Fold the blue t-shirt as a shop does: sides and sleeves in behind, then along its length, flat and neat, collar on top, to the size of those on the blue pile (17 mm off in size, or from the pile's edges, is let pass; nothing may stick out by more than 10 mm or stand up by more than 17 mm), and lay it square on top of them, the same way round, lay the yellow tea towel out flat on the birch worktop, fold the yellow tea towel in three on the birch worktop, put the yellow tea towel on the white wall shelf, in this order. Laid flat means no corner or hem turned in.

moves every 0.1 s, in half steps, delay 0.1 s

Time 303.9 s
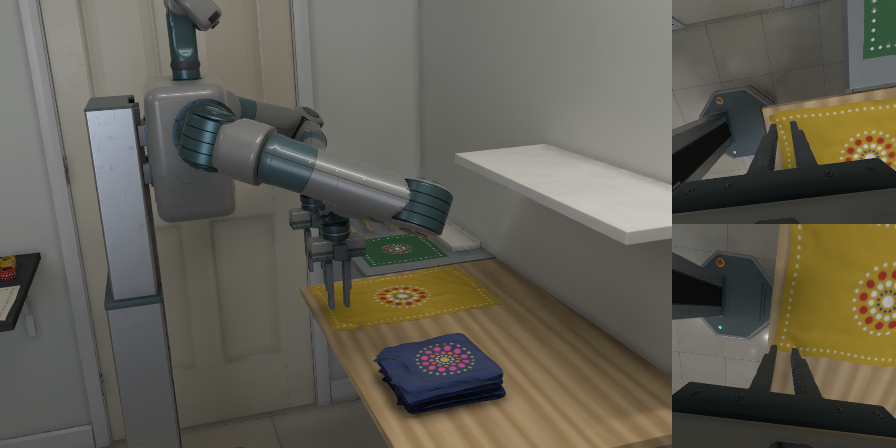C518 R492679645500600500597500524026e533597572 L478679707500600500597500524024e470592789

hold
hold
R498502500 L496502497
R498506500 L496506497500500500503
R496512499e500502500 L492512497
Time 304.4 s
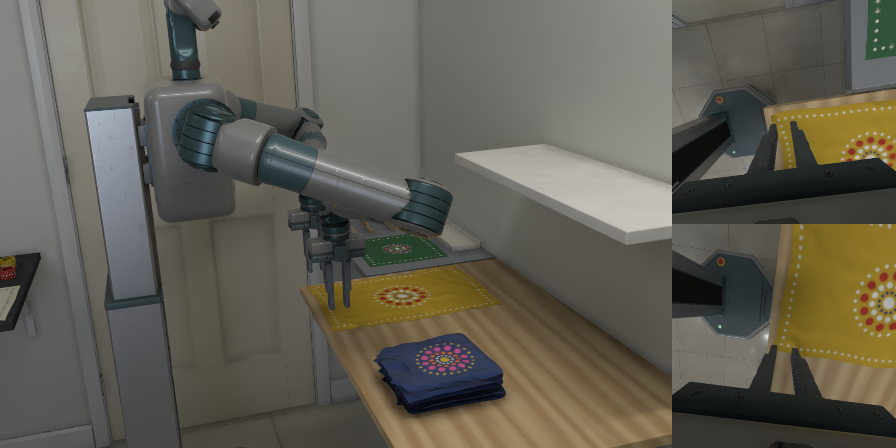C518 R492679645500600500597500525026e533597572 L477679707500600500597500525024e470593789

R496516497 L492516497
R496522497 L491522496
R496528497 L491526496
R496532497 L491530496
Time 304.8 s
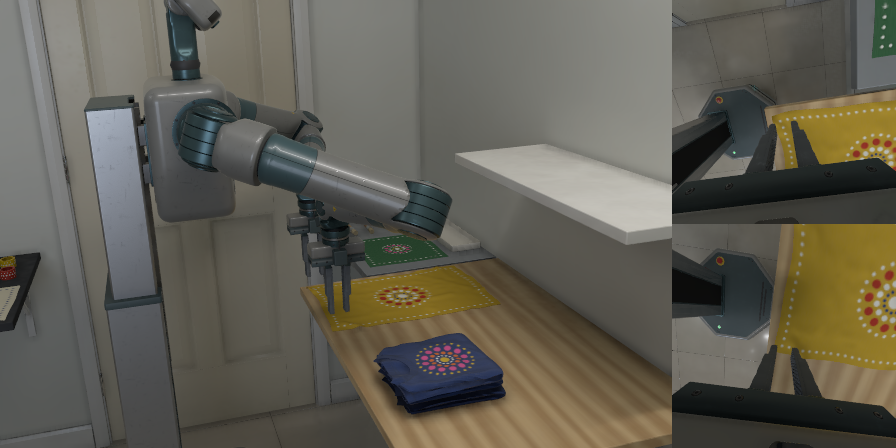C518 R492683645500600500597500525026e533599572 L476682706500600500597500525027e469595788

R496532497 L492532497
R498532500 L494532499
R498530500 L496532499
R498528500 L496528499
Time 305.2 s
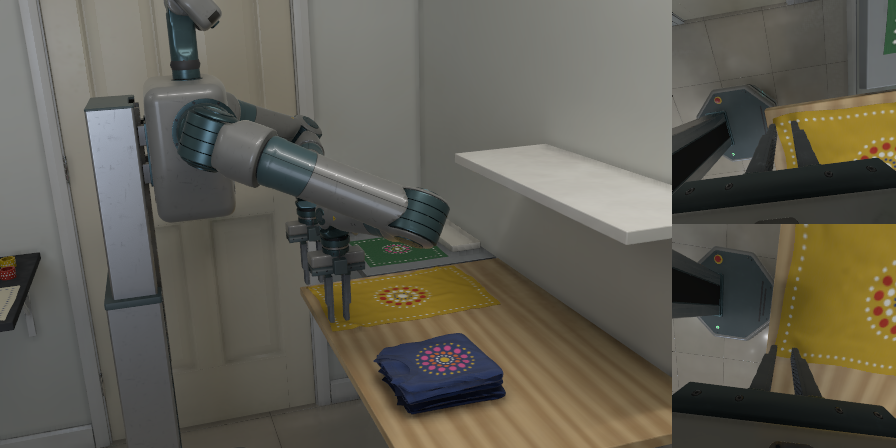C518 R492687645500600500597500525026e531602572 L475687706500600500597500525027e468599787

R498524500 L498524498
R498518500 L500518498
R498514500 L498512500
L498506500
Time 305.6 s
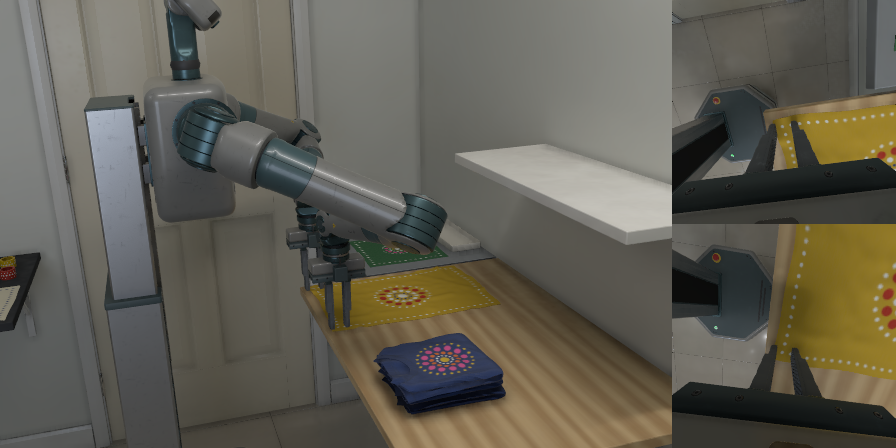C518 R492692645500600500597500525026e530605572 L475692706500600500597500525027e467602787

hold
hold
R502504500500500500496 L502502500500500500495
R506504501500500500492 L506502503500500500490
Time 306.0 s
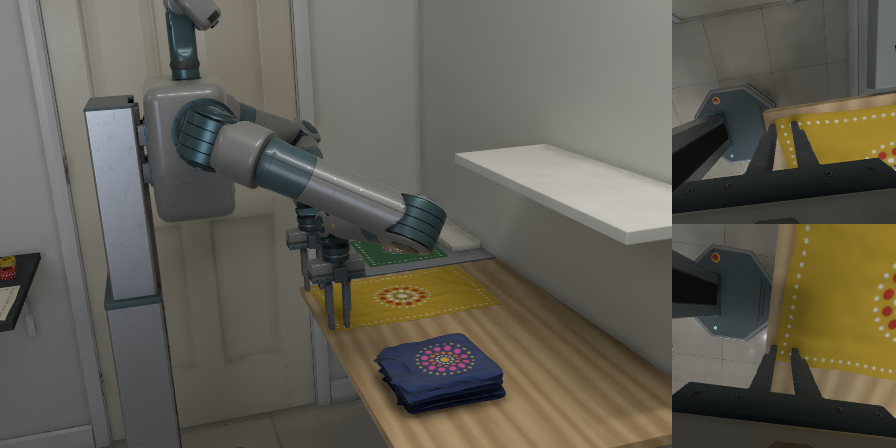C518 R492692645500600500597500525026e530605572 L475692706500600500597500525026e467602787

R508504501 L509502504e506492499
R508504501500500500495 L509502504500500500496
R510504502 L510502502
R510504502 L510502502
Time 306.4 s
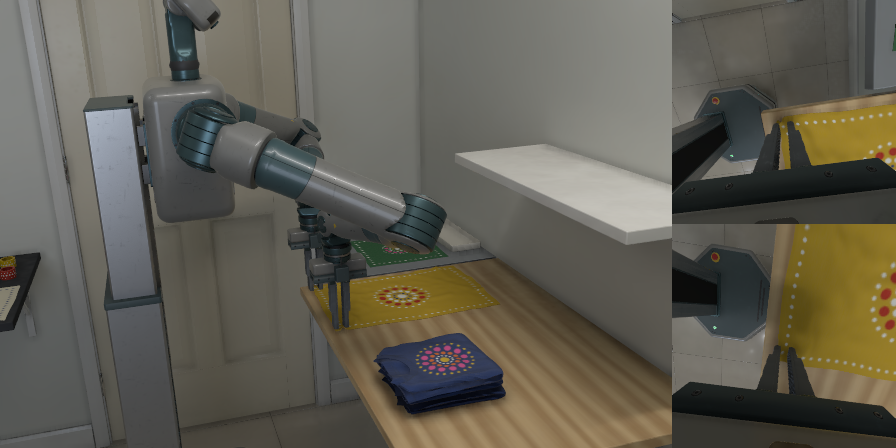C518 R493692645500600500597500525014e530605572 L476692706500600500597500525014e468601787

hold
hold
hold
R502504498502500500493 L502502500500498500493
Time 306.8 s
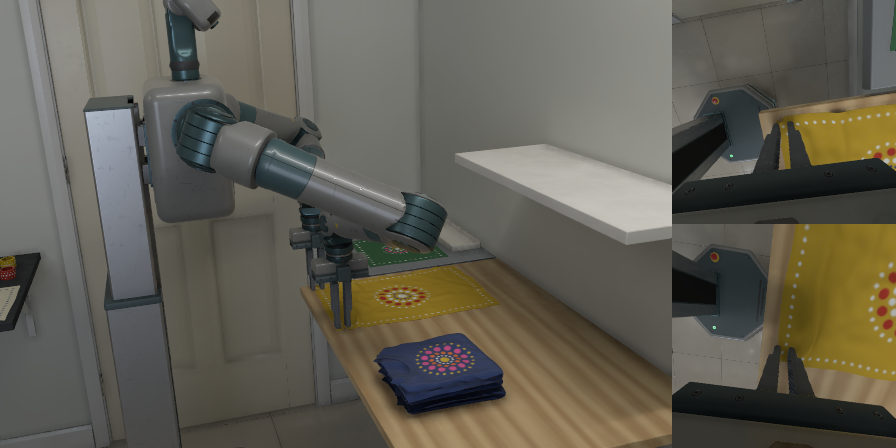C518 R494692645500600500597500525014e530605572 L477692706500600500597500525014e468601787

R502504498502500500493 L502502500500498500493
R502504498500500500493
hold
hold
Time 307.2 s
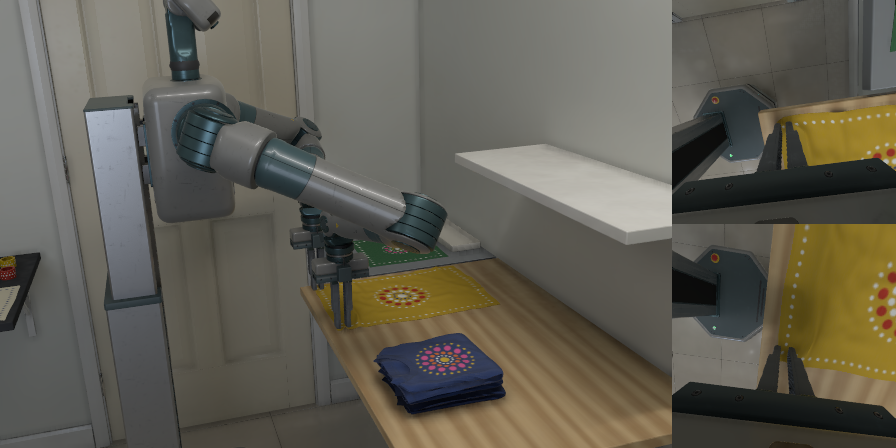C518 R494692645499600500597500525014e530604571 L478692706500600500597500525008e468601787

R500504498500500498494
Re502496502
hold
hold
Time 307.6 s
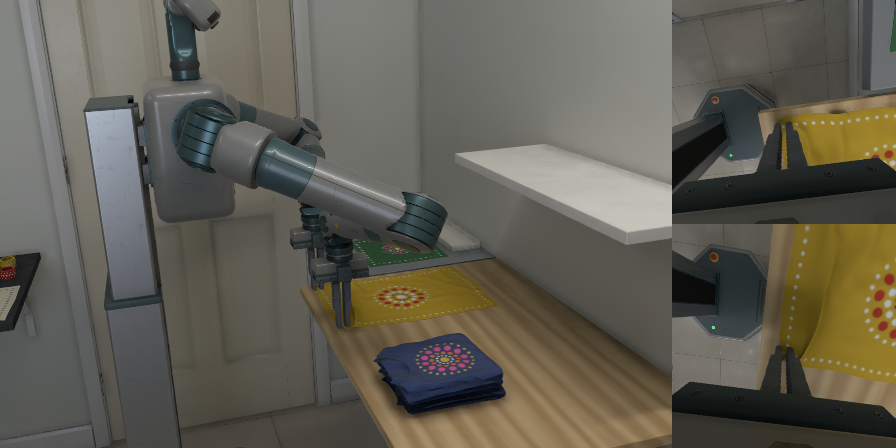C518 R494692645500600500597500525008e530604572 L478692707500600500597500525008e468601787

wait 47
R500500498 L500498502
R500496498 L500494502
R500490498 L500488500
R500482498 L500482500
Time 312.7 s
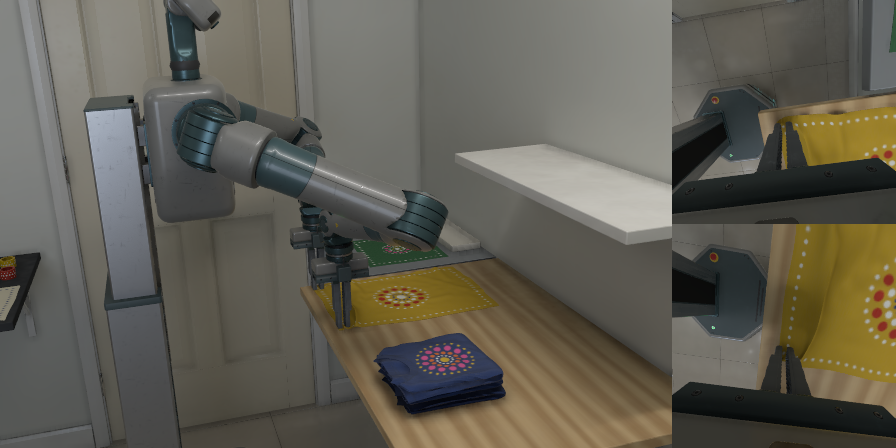C518 R494692645500600501597500525008e531604572 L478692707500600500597500525008e468600787

R498478498 L500478500
R500474498500500500495 L502474500500500500495
R502474500 L502474500
R504476501 L504474501
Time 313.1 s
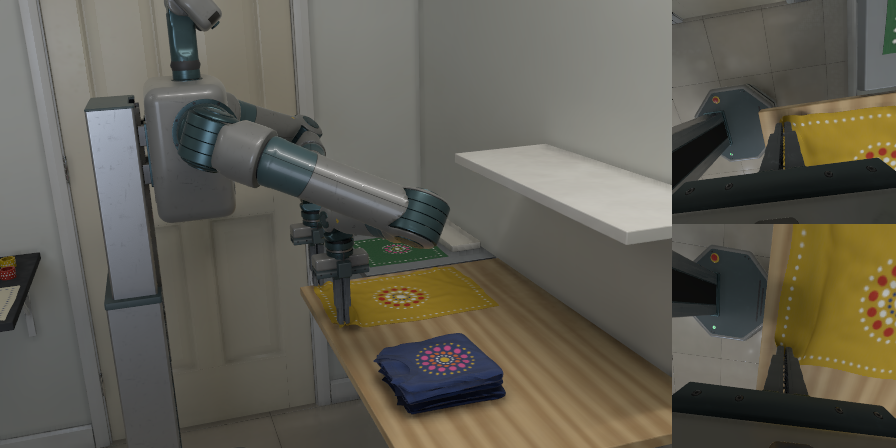C518 R494689645500600500597500525003e531602572 L478689707500600500597500525002e469599788

R504480501 L502480500
R504484501 L502484500
L502490500
R500494498
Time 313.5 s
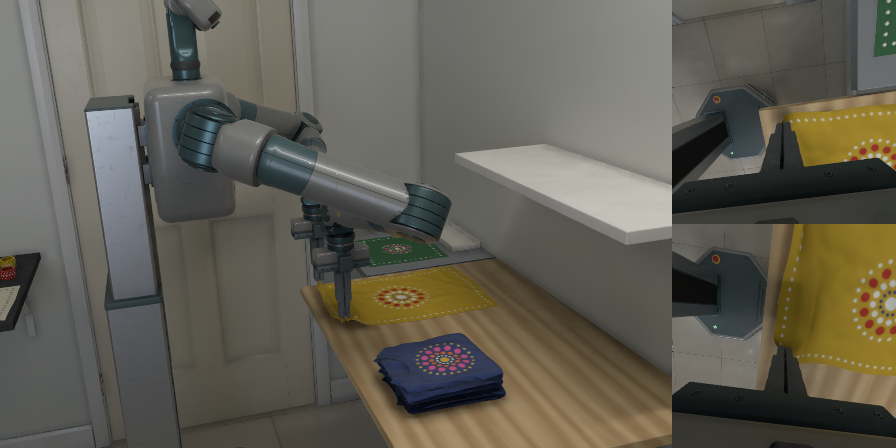C518 R495686646500600501597500525002e532599571 L479686707500600500597500525002e469596788

hold
hold
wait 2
R500490500500500502500 L500490500500500502500
R504480501499500506500 L504480501499500504500
